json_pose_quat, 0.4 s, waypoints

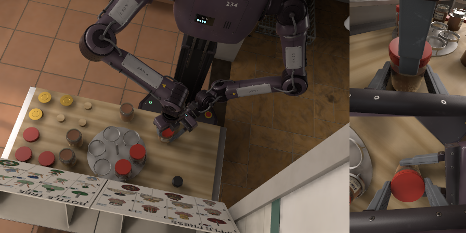R 396 -75 975, 0 0 -100, -70 72 0, 58. L 394 -72 927, 72 -61 -34, -65 -76 0, 57. Base. Camera 953 -112 2227, -44 4 -90, -17 98 13
{"right": {"position": [0.396, -0.075, 0.975], "rotation": [0.000, -0.376, 0.927, 0.000], "gripper": 0.058}, "left": {"position": [0.394, -0.072, 0.927], "rotation": [0.199, 0.768, -0.281, 0.540], "gripper": 0.057}, "base": [0.000, 0.000, 0.000]}

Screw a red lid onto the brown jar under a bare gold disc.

{"right": {"position": [0.395, -0.073, 0.971], "rotation": [0.000, 0.076, 0.997, 0.000], "gripper": 0.045}, "left": {"position": [0.394, -0.072, 0.928], "rotation": [0.198, 0.768, -0.281, 0.540], "gripper": 0.044}}
